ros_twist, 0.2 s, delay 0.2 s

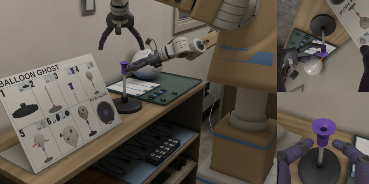R 518 -11 184, 85 31 -42, 36 -93 3, 32, tips 0 -25 146, 0 24 146. L 440 145 314, 25 -37 -90, 82 57 0, 126, tips 0 75 146, 0 -74 147. Base. Camera -241 1013 560, 53 -77 -36, -82 -57 0

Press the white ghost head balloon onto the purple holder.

right_twist: {linear: {x: -0.014, y: -0.093, z: -0.008}, angular: {x: -0.70, y: -0.11, z: 0.21}}
right_gripper: {position: 0.032}
right_thumb: {thumb_x: 0.000, thumb_y: -0.006, thumb_z: 0.004}
right_index: {index_x: 0.000, index_y: 0.005, index_z: 0.004}
left_twist: {linear: {x: 0.028, y: -0.026, z: 0.193}, angular: {x: -0.87, y: -0.61, z: 0.00}}
left_gripper: {position: 0.126}
left_thumb: {thumb_x: 0.000, thumb_y: 0.000, thumb_z: 0.000}
left_index: {index_x: 0.000, index_y: 0.000, index_z: 0.000}
cmd_vel: {linear: {x: 0.000, y: 0.000}, angular: {z: 0.00}}
